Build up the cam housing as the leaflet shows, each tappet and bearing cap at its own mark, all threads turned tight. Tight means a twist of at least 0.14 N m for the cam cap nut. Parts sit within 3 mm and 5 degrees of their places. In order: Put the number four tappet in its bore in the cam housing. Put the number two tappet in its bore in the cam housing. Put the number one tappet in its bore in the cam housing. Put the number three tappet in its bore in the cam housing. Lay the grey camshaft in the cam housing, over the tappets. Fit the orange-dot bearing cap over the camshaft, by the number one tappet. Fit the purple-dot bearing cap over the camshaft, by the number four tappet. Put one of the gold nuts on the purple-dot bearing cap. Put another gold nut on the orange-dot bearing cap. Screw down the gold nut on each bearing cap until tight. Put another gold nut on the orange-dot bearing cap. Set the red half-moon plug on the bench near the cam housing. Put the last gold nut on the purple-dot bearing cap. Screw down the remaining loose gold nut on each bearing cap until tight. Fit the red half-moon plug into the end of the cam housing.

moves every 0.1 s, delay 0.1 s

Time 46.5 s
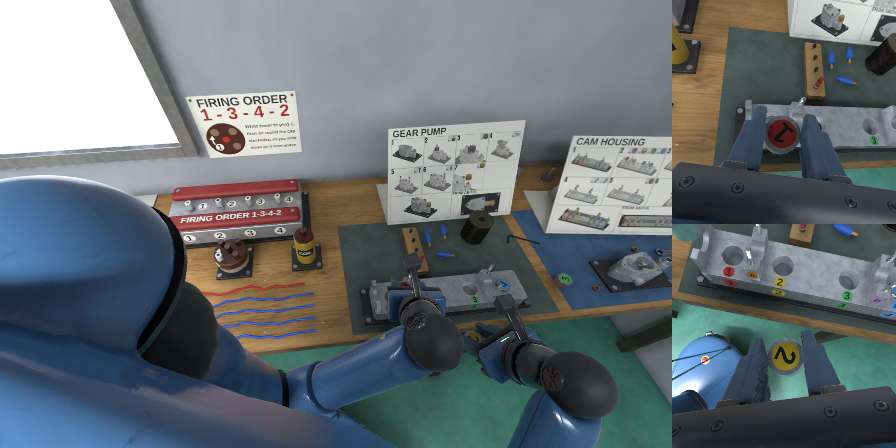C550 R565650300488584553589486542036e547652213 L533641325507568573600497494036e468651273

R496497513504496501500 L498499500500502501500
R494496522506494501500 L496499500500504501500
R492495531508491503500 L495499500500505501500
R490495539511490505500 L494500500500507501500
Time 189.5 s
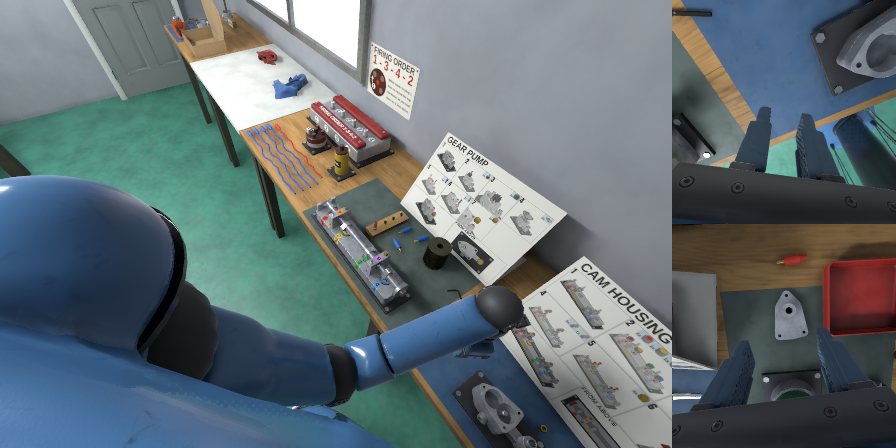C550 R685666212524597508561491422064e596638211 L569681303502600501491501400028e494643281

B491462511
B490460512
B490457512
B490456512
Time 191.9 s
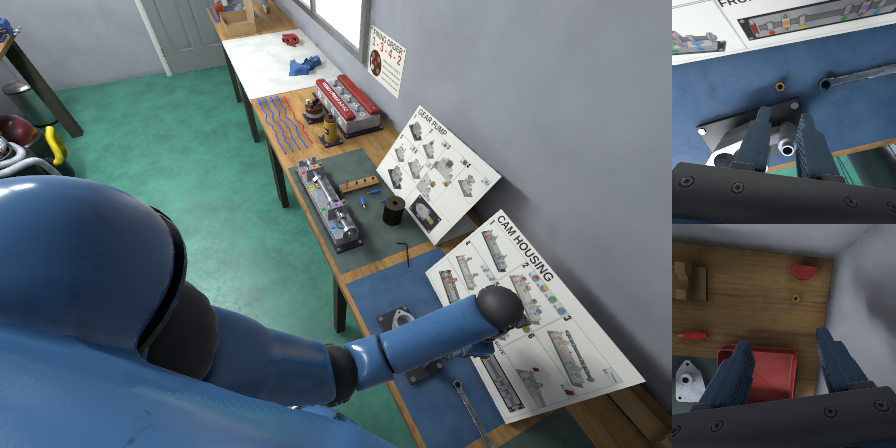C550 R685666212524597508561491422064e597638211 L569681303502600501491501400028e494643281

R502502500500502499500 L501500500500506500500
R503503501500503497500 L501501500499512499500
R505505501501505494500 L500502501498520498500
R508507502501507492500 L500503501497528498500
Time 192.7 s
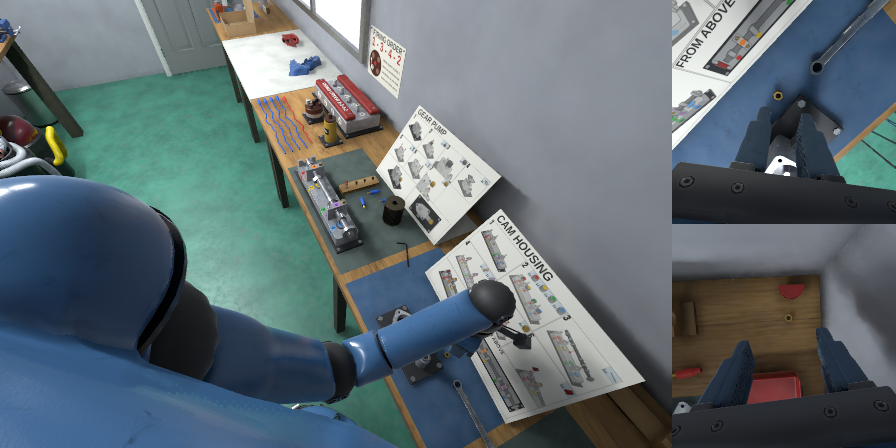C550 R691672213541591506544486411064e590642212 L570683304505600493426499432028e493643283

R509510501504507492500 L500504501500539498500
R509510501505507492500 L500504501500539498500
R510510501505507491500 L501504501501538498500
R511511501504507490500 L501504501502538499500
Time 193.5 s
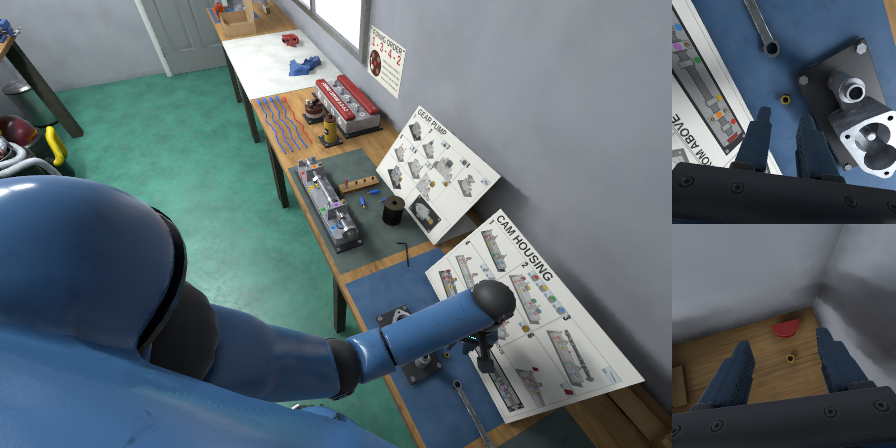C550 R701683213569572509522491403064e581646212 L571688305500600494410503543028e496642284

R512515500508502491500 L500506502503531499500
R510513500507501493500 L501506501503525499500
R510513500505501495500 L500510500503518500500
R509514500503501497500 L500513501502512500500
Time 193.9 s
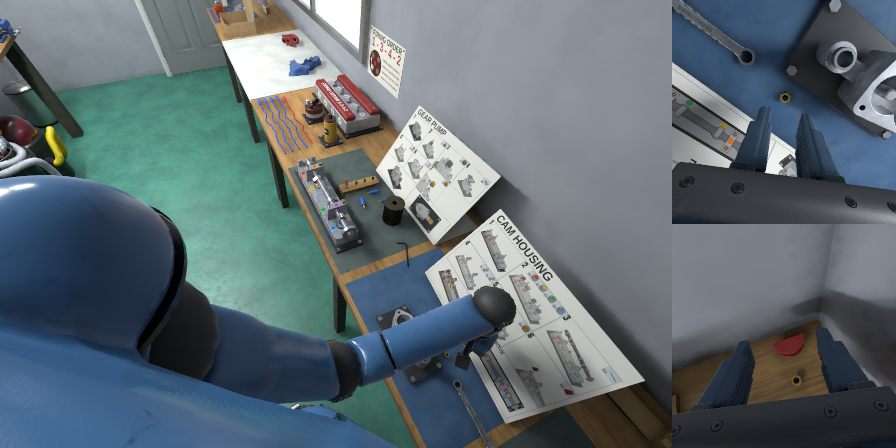C550 R706689213577563514518499402064e582646211 L571691306500600499433500575028e495642283

R507515501 L500515501501506500500
R506514502 L499515500
R504507501 L499509499
R500502500 L500502500
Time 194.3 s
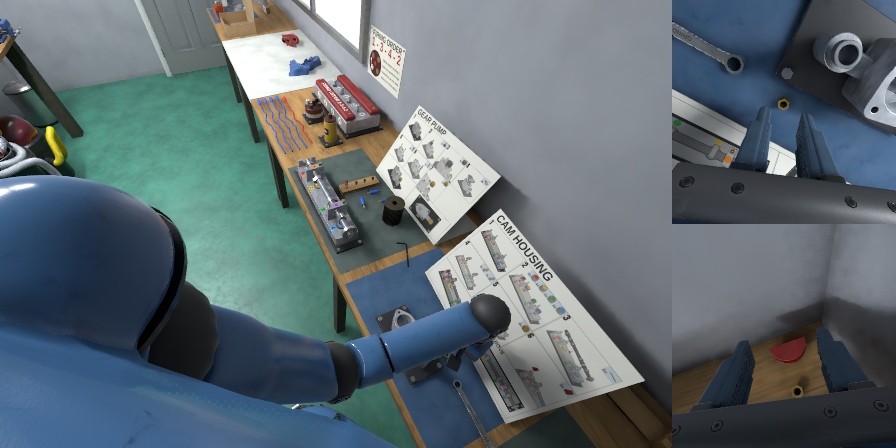C550 R709695214577562514518500402064e585644211 L571697306499600500438500578028e494643282

hold
hold
hold
hold
hold
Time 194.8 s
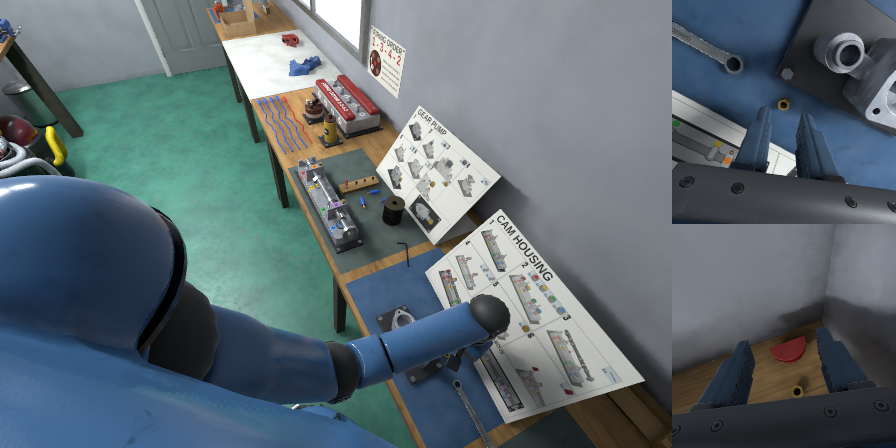C550 R709695214577562514518500402064e585644211 L571697306500600500437500578028e495643282

L499500500
hold
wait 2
R503505500500500499497 L500506499500501500496
R506512501 L500513499500502499493
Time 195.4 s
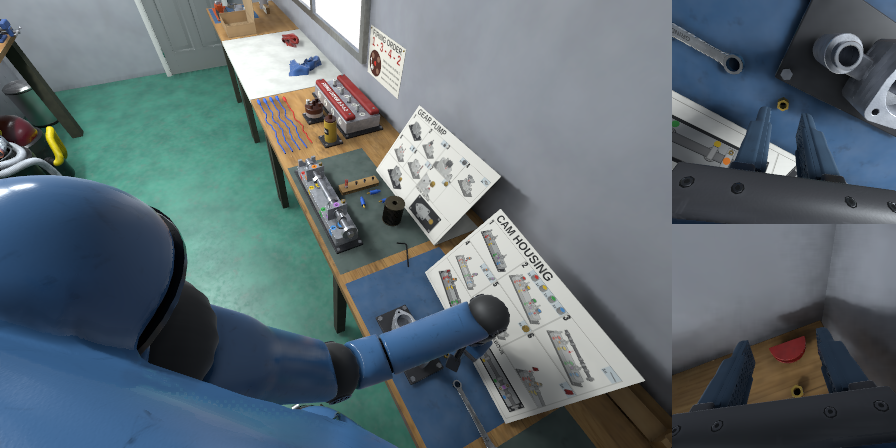C550 R709696214578562514518500402064e586644211 L571698306500600500438500578028e495643282

R508516502 L499518499500502499500
R509518502501500500500 L499520499500502500500
R508516502 L499518499500502500500
R506512501 L500513499
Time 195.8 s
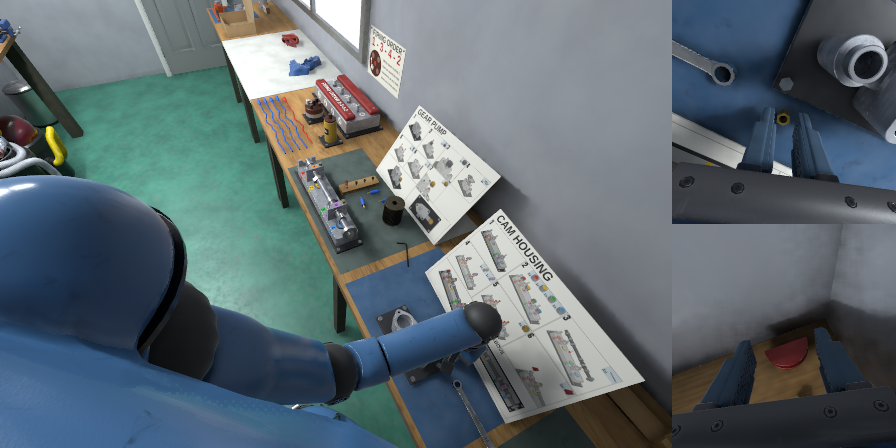C550 R713703215578561515518501402061e592641211 L570706306500600500440500580021e494643282

R503506500 L500507500
R500501500500500500460 L500501500500500500479
R499499500500500500460
R499499500499500500460 L499500500500499500500
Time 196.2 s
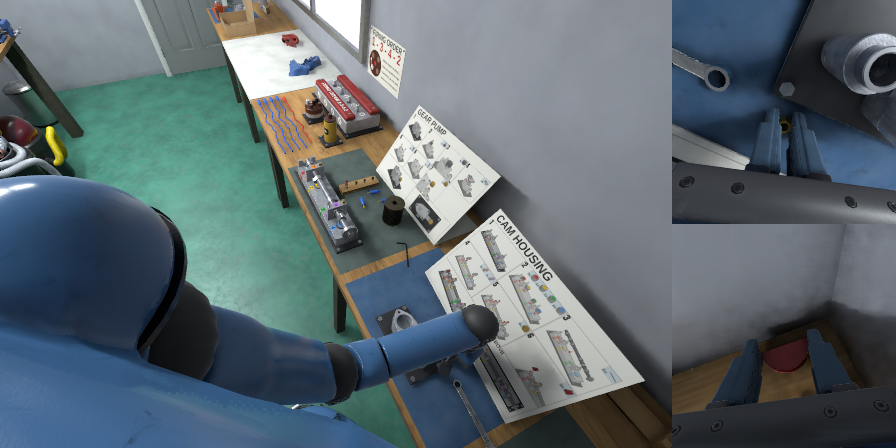C550 R714705215578561515518501402046e594640211 L570708306500600500441500580013e494643282

R500499500499500500490
R500500500500500500490 L500500500
R500500500500500500490
hold
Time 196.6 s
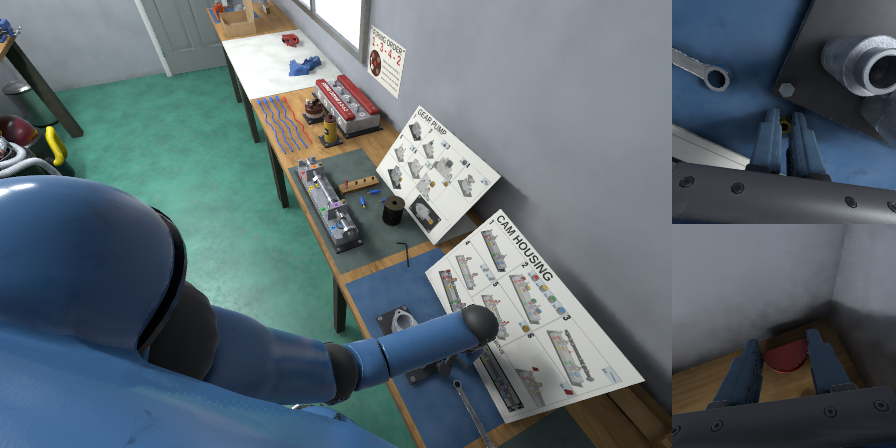C550 R714705215578561514518500402046e594640211 L570708306500600500440500580013e494643282

hold
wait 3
R497492499 L500492500
R493483500 L500484500
R489474502502498501500 L499479500499498500500
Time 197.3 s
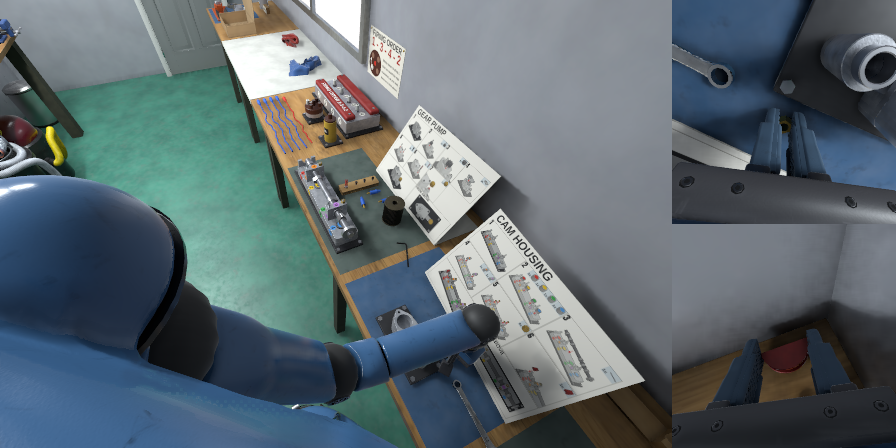C550 R712701215578561514518500402046e590642211 L570705306500600500440500580013e493643282

R484466506503495502500 L498478501498496499500
R478457513505491502500 L498480503497493498500
R473453520507487502500 L498485505496490498500
R469451526507485501500 L499487506496489498500
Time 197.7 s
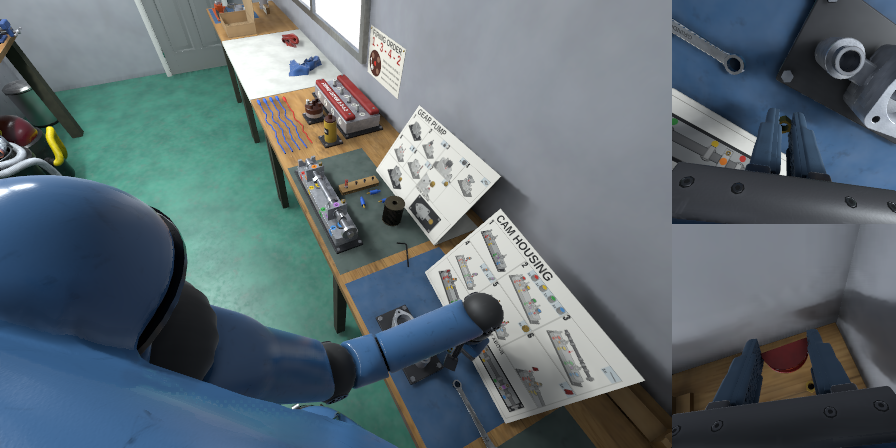C550 R703684220573562528530508405046e581646211 L570696307503600496432505573013e493643283

R467452529506484500500 L499488507496489498500
R466453532506483497500 L498490507496488499500
R466454535506483495500 L497490508496488499500
R465456537505483494500 L496490509497488499500
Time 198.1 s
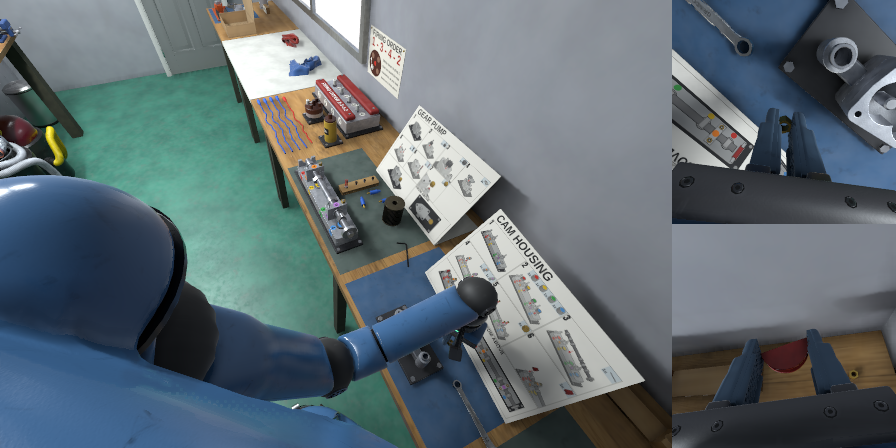C550 R688663234566556550552513416046e572649212 L569691310506599490420511559013e492643285

R464459539505484493500 L495490511497487499500
R463461541505484491500 L495490512497486500500
R463462542505484490500 L495491513497486500500
R462465544506485491500 L495491513497486500500
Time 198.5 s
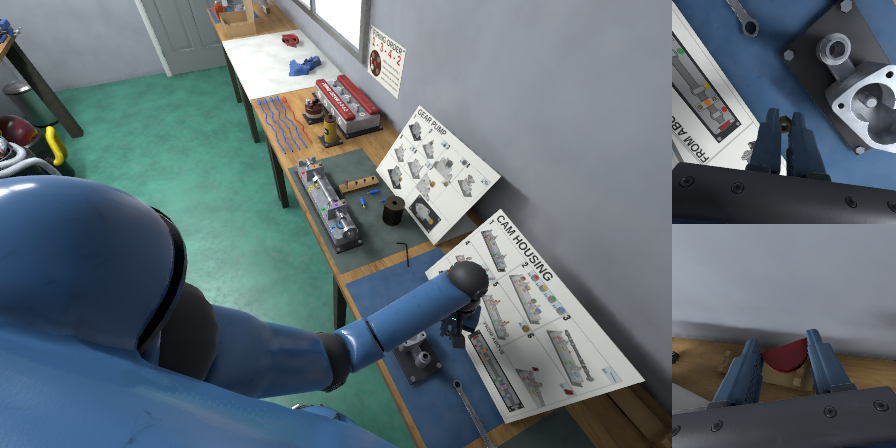C550 R672645252558545568572510431046e565651214 L567687315509599487410514540013e491643288

R460468545506485491500 L494491514498486500500
R458471545505485491500 L493491516498486500500
R457474545505485491500 L493491516498485500500
R456478545505484492500 L492491517498484501500
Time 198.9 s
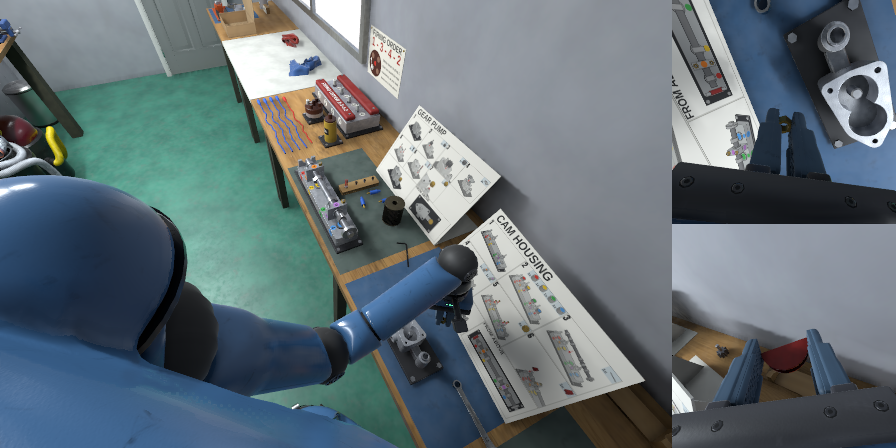C550 R654633271547532582586503449046e557652215 L564683322512598486403515518013e490643291

R454482545505484493500 L492492518498484501500
R452488545504484494500 L492492518498484501500
R450493544503484495500 L491492519498483501500
R449497543502484497500 L491492519499483501500
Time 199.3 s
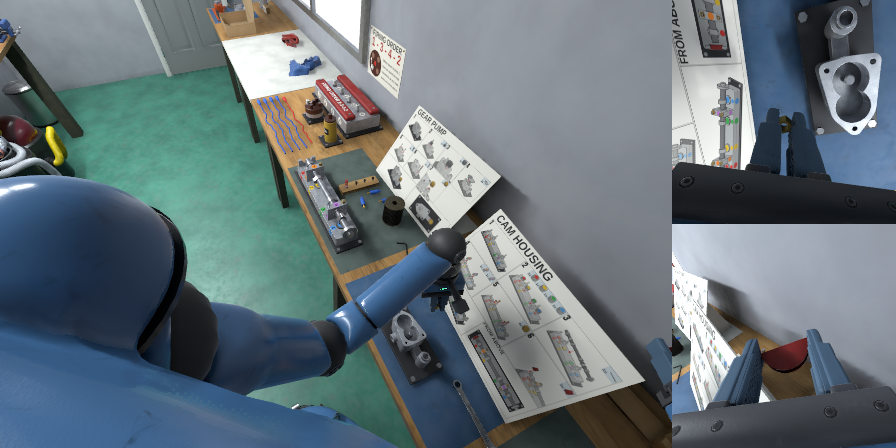C550 R633627291529524592596497471046e550652215 L561680330514598486401513493013e489643294

R447502541501483498500 L491493519499483501500
R447508539500483498500 L491493520499483501500
R447513537499484499500 L491492520499483501500
R447517535498484500500 L491493520499483501500
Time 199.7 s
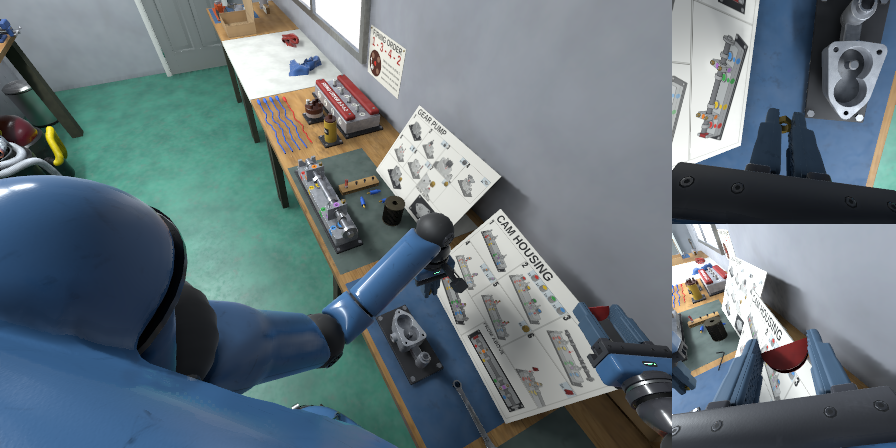C550 R610630309507524597600494495046e547652213 L557676339516598489406512467013e488642297

R446520534497484500500 L491493520499483501500
R446523532497484500500 L490493519499484501500
R446525531497485500500 L490493519499483501500
R447527529496486501500 L491493520499483500500
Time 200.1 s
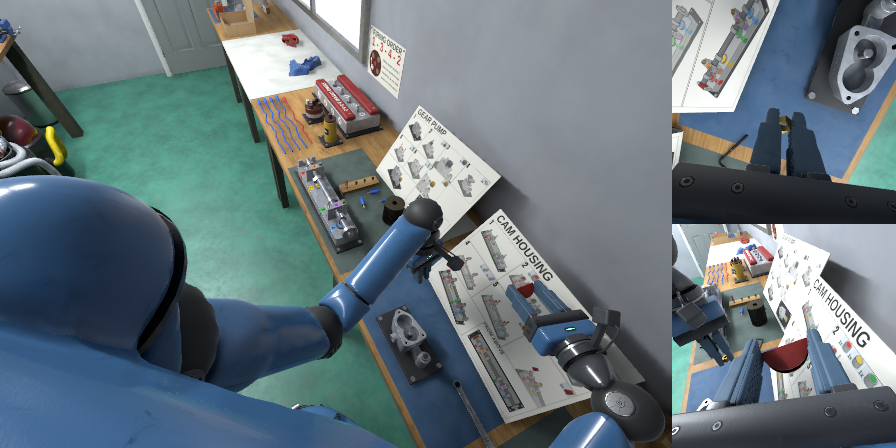C550 R587640323484529594598494518046e546652212 L553673348517598491418509443013e487641301

R447528528495486500500 L490493520499483500500
R447529527495486500500 L490494520499483501500
R448530527495487500500 L490494520499483501500
R449531526495487499500 L490493520499482501500
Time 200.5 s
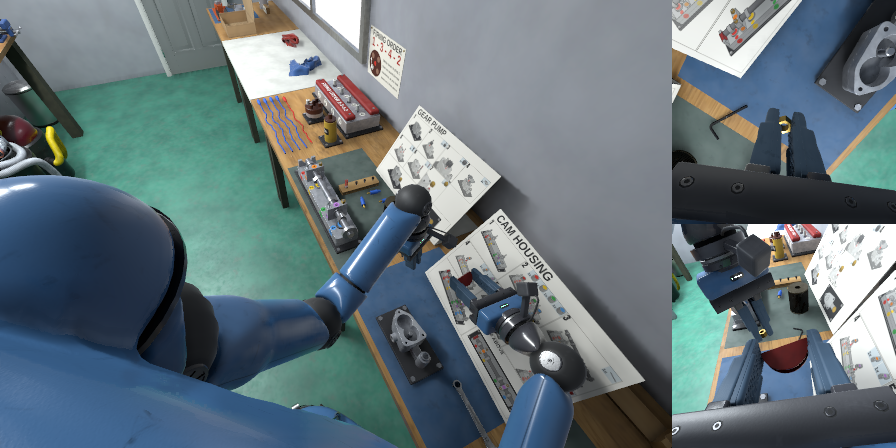C550 R563652336465536587592497538046e549652216 L548671357519598494436508423013e487640305

R449532525495488498500 L490493520499481501500
R449534524494489498500 L489493521499481501500
R450535523493489498500 L489493521499481501500
R452537522493490497500 L488492522499480501500
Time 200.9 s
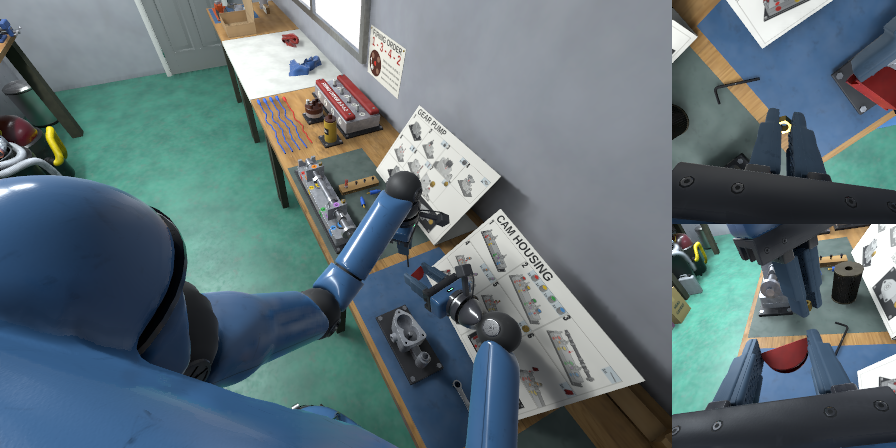C550 R541667347452544576584498554046e551651225 L544668367518598498461505408013e486638309

R454540522493491496500 L488491523499478501500
R457542521492493496500 L487491525499476501500
R461543519492494495500 L486490526499474502500
R469539514493495495500 L485490527499472502500
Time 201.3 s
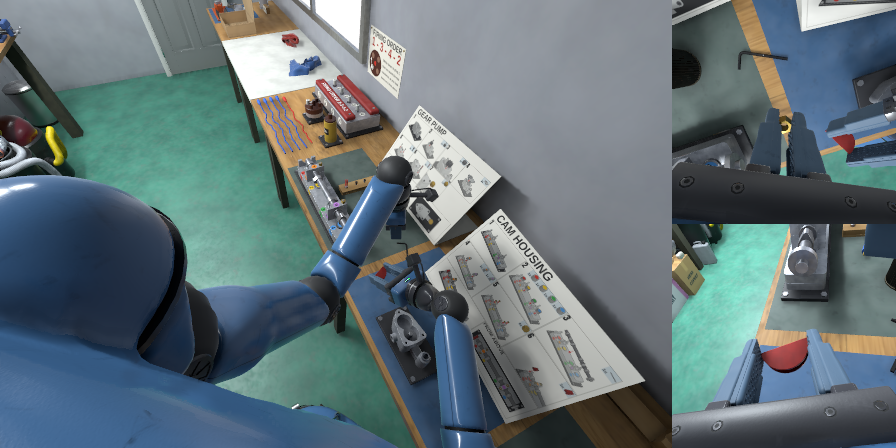C550 R522685356447555564577500564046e549649238 L538664378516599503498503400013e486635315

R478533509495496495500 L484489529499470502500
R487526504 L482488531499466503500
R495520501499499499500 L481487531498464503500
R498516500 L483488528499467503500
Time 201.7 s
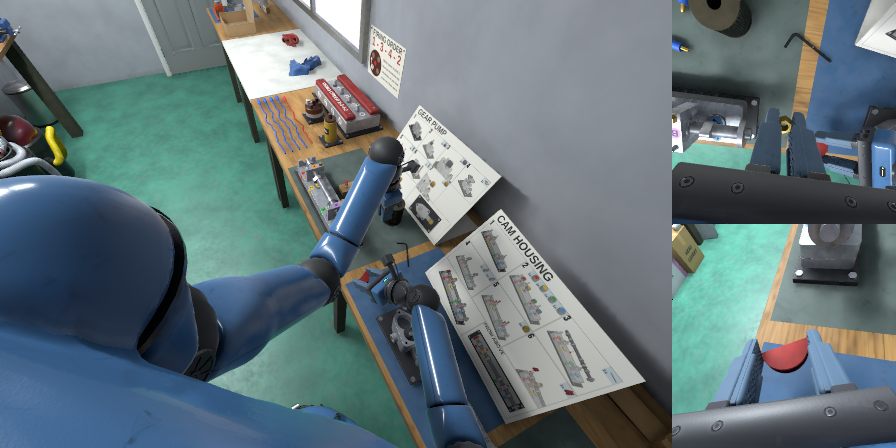C550 R516697359447561559575500567046e548647245 L530659392510599507547501412013e487629323

R500512500 L486489524499473503500
R500509499 L490492517499480502500
R500506500 L493495510500487501500
L496498504500494501500
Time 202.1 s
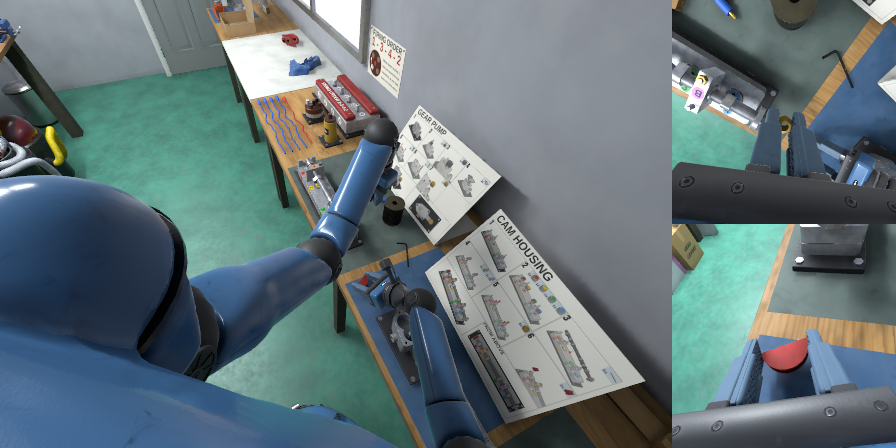C550 R516702359447561559574500567046e548646246 L526655400504600508573502431013e487624329

L499498501
hold
hold
R500500500
hold
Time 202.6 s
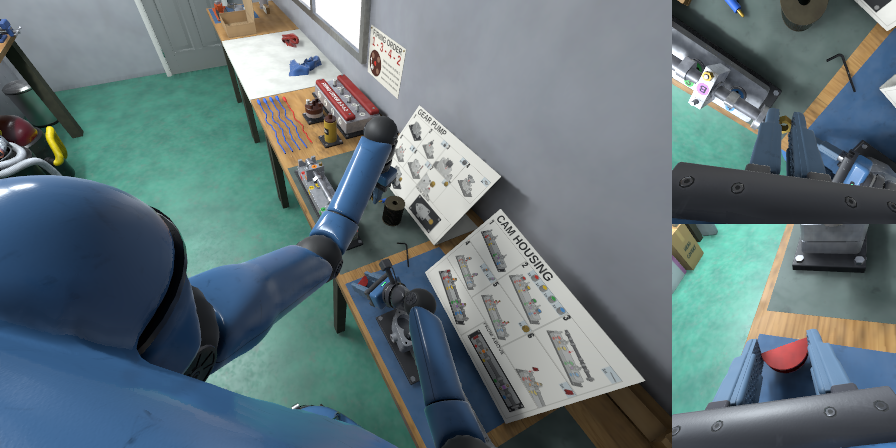C550 R516702359447561559574500567046e548646246 L525655400504600507573502432013e488623329

R500501500
R500504500
R500506500500501499500
R501506500499501499500
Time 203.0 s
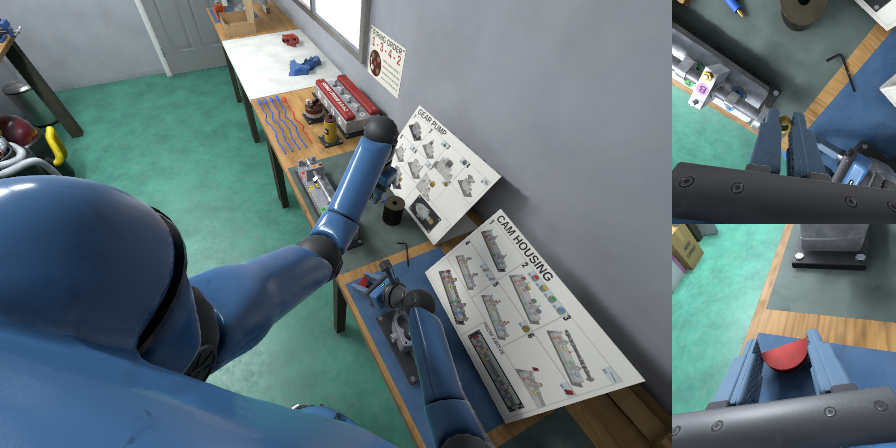C550 R516704359448561559575500566046e548646247 L525655400504600507573502432013e488623329

R500505499499500500510
R500503500500500500509
hold
hold
